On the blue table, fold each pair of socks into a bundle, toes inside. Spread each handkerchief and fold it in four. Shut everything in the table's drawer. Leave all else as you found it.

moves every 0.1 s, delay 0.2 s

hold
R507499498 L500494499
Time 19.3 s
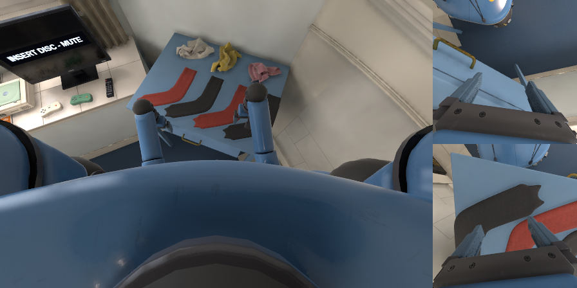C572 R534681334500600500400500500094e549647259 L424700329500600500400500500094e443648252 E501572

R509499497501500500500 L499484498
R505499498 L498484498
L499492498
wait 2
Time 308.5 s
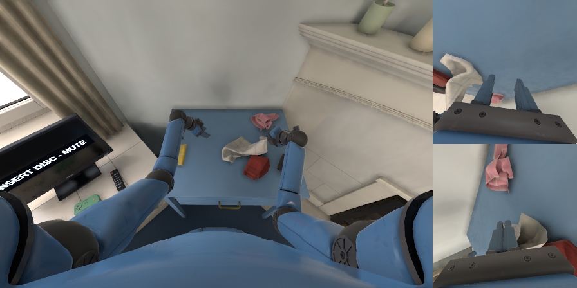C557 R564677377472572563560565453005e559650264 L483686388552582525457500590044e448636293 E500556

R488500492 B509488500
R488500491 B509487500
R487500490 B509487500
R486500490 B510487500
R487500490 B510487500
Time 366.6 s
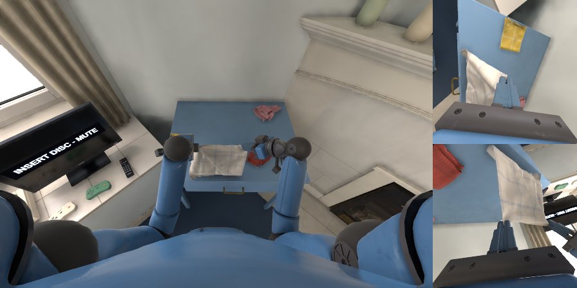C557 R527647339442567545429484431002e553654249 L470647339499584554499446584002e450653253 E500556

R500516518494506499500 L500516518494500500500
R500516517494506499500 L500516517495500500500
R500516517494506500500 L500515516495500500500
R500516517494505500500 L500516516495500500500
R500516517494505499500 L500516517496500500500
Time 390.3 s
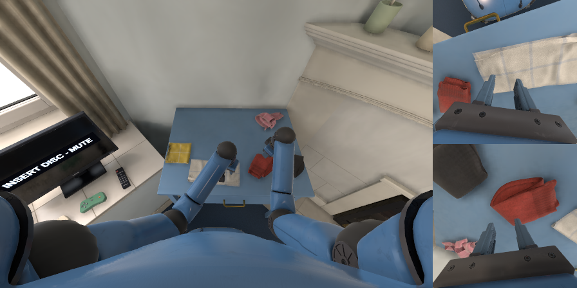C557 R567685354501597523422516439042e555651263 L513690331505599510410500543042e462649262 E500556

R508502517497513503500 L517506502495485502500
R508502517496513503500 L513506501495485502500
R507502516496514503503 L509505500495485502500
R505501515497514503500 L506505499496487502503
R505501515499514503500 L504505499498493501500
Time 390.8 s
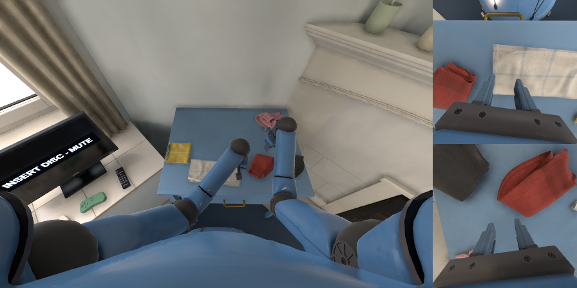C557 R571686364501599516409507459042e558646276 L522693332500600503401499516042e470645270 E500556

R505501515500515503500 L502506499500498501500
R504501515500516502500 L502506500
R503501515500516502500 L502507500500500501503
R502501513501514502500 L501506500
R502501510501511501500 L501505500
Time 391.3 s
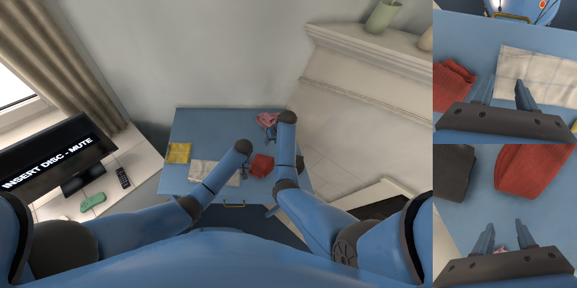C557 R574687372500599513401502487045e560641286 L524697332497600500400497507045e473643272 E500556

R501500505500506501500
hold
hold
hold
R500500500
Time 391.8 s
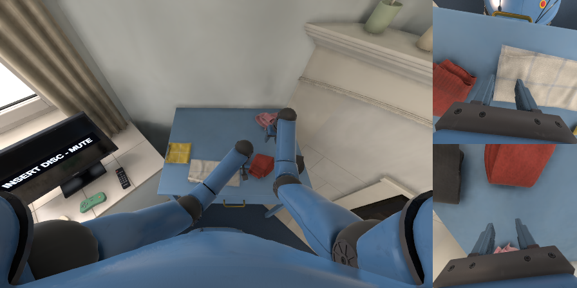C557 R575687376500599514400500500045e561639290 L525699332497600500400497507045e474643272 E500556

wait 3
L500507500
L500512501
L499509501
hold
hold
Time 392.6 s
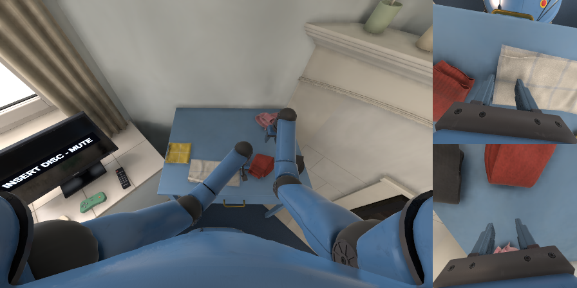C557 R575687376500599514400500500045e561639290 L525702332497600500400497507045e474643272 E500556

hold
L500500500
L500501500
L500501500501500500493
L498501500
L497500500500500500486
L496499500
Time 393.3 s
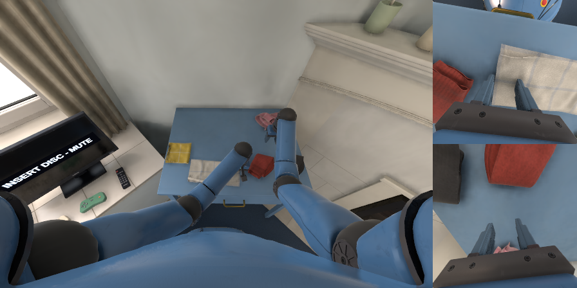C557 R575688376500599514400500500045e561639289 L524703332497600500400497507045e473643272 E500556

L496500500500500500494
L497501500
L497501500500500500494
L496502500
L496501500500500500494
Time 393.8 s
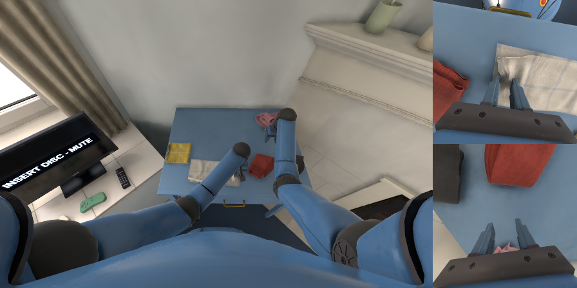C557 R575687376500599514400500500045e561639290 L522703332497600500400497507025e472643271 E500556

L496501500
L496501500500500501493
L496502500500500501493
L496502500500500500495
hold
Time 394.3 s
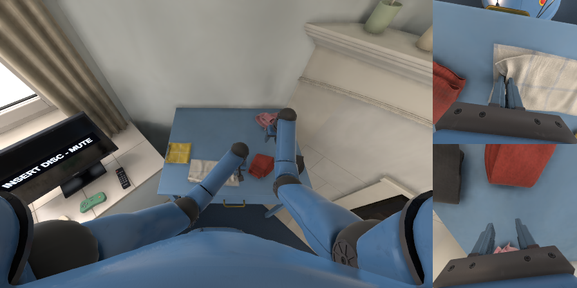C557 R575687376500599514400500500045e561639290 L521703333496600501400496507003e471644271 E500556

L499502499
L499503499
hold
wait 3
L500499500500500501510
L501499499499499501508
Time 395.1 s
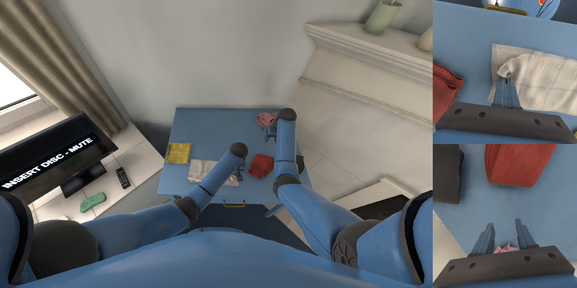C557 R575687376500599514400500500045e561639290 L520703333497600501400497507002e471644271 E500556

L502498500499499501500
L503496500500500502516
L504496500
L504498500500500501517
L505499500500500501500
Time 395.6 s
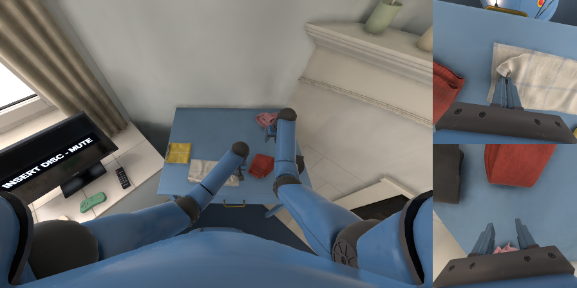C557 R575687376500599514400500500045e561639289 L521702332495600500400495506010e472643271 E500556

L505499500500500502510
L505500500
L505500500500500501509
L505499500
L504499500
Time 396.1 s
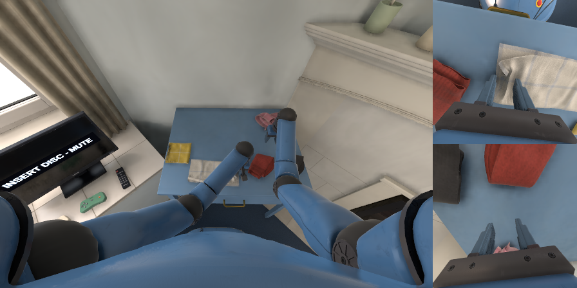C557 R575687376500599514400500500045e561639289 L523702333492600500401492506037e475642273 E500556

hold
hold
hold
L500493498500500499495
L501486496501500497490
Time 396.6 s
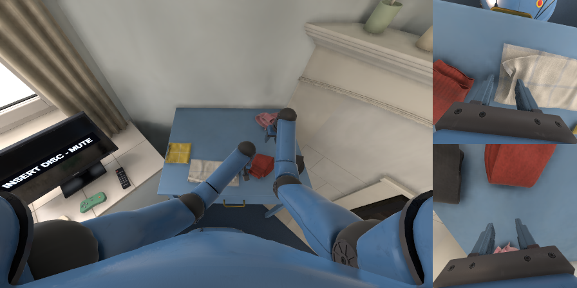C557 R575687376500599514400500500045e561639290 L525702333491600500401492506046e476641274 E500556

L501487494501500496500
L500492491500501497487
L500496487500501498500
L501498484500500498497
L501500484499499498500
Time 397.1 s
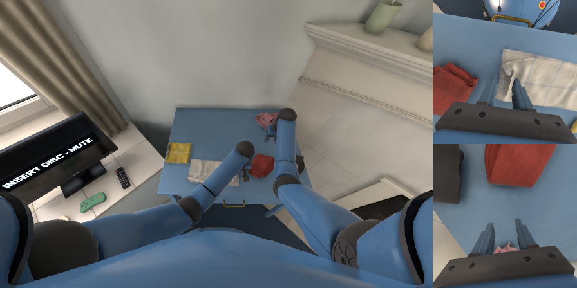C557 R575687376500599514400500500045e561639290 L525697330497600501400496507033e473643271 E500556

L500501486499500498500
L500507490
L500511495
L500508498
hold
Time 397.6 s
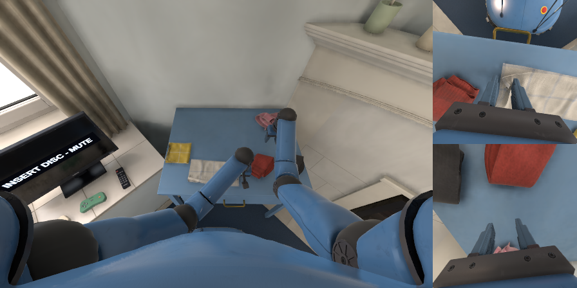C557 R575687376500599514400500500045e561639290 L525698323499600500400499507030e470646266 E500556

L500500500
hold
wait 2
L500504501500499501500
L500507503501499503500
L499505502
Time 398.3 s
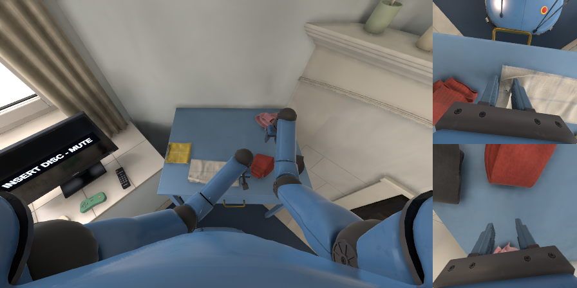C557 R575687376500599514400500500045e561639290 L525700322499600500400499507030e470646265 E500556

hold
hold
L500500500
hold
hold
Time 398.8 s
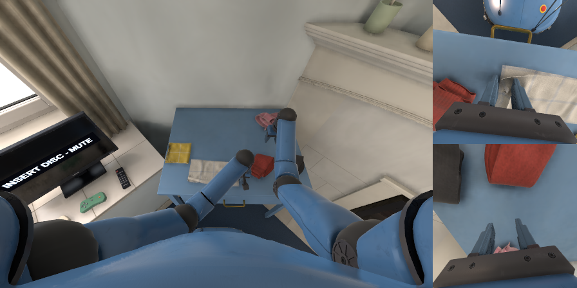C557 R575688376500599514400500500045e561639290 L525702323497600501400497506030e471646266 E500556

L500500500500500500494
L499500500
L498500500500500500489
L497500499
L497500499500500500484
L497500500
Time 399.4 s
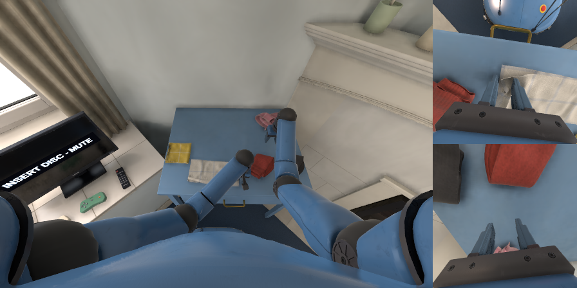C557 R575688376500599514400500500045e561639290 L525702323497600501400497506022e471646266 E500556

L497501500500500500493
L496501500500500500493
L496501500500500500495
L498501500
L499501500
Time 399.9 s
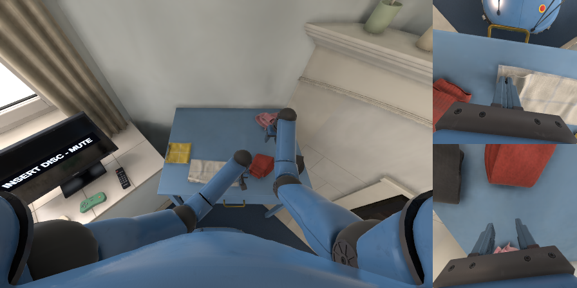C557 R575688376500599514400500500045e561639290 L523703323497600501400497506002e469647265 E500556

hold
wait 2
L502496498500500502500
L504492495499501504500
L505493493500501506500
L505498492500500507500
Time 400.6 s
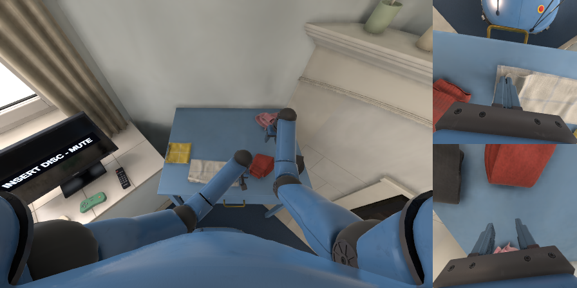C557 R575688376500599514400500500045e561639290 L523702322495600501400495506002e470647265 E500556

L506500492500500506500
L506501493500500506510
L506501495500500504506
L506500498500500502509
L506500499
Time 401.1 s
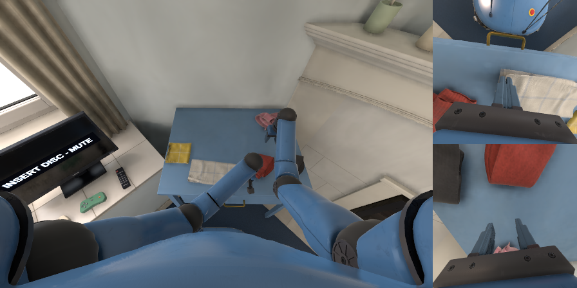C557 R575687376500599514400500500045e561639290 L526701318483599500402483507002e475645266 E500556

L507500499500500500515
L506500500
L505500501500500500507
L503499501500500499500
L501496501500500498506
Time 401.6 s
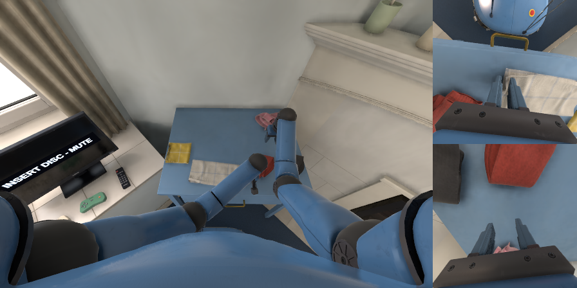C557 R575687376500599514400500500045e561639290 L529701318482598500402482506023e478643267 E500556

L499491504500500498500
L498487507500500497506
L497488509500500497500
L496492509500500498503
L496496512500500498500
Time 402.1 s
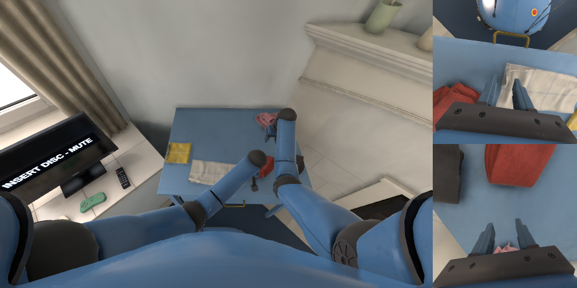C557 R575687376500599514400500500045e561639290 L529697321487599500401487506035e478643268 E500556

L496500514500500498503
L495502515500500498500
L494503515500500499503
L494502513500500499500
L496501511
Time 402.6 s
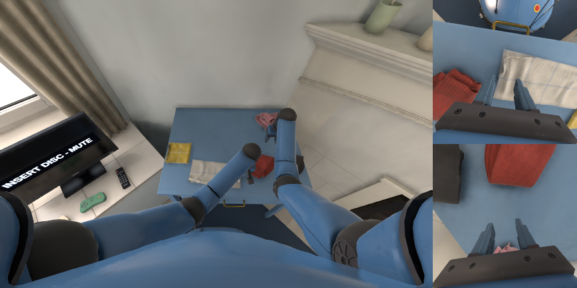C557 R575688376500599514400500500045e561639290 L527696328490600500401490506044e476642271 E500556

L498501506
hold
hold
hold
L501504498500501500500
L501509496500503500503
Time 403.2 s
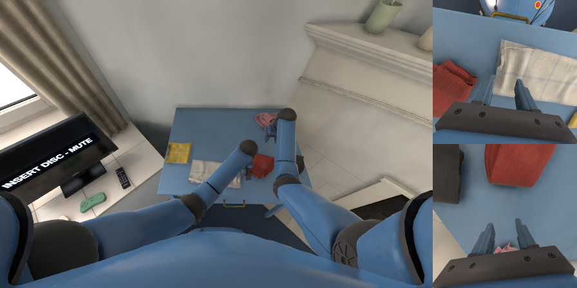C557 R575688376500599514400500500045e561639290 L525697332491600500401491507044e476641273 E500556

L501511495500503500500
L501510495501503500500
L501506497
hold
hold
